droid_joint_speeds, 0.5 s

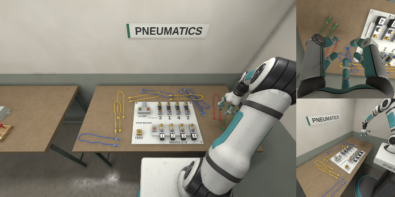R joints 38 35 94 -2 53 -82, 501 -346 243, -6 1 -100, 69 72 -3, 58, tips 0 -45 147, 32 -10 147, 19 27 147, -19 27 147, -32 -10 147. Torso joints 842. Base. Camera 19 185 933, 64 0 -77, 0 -100 0

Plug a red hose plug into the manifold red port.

[0.00, 0.26, -0.25, 0.00, 0.03, 0.58, 0.80, 0.000, 0.021, -0.005, -0.017, 0.005, -0.007, -0.010, -0.014, -0.007, 0.010, -0.014, -0.007, 0.016, 0.005, -0.007, 0.000, 0.000, 0.000, 0.000]
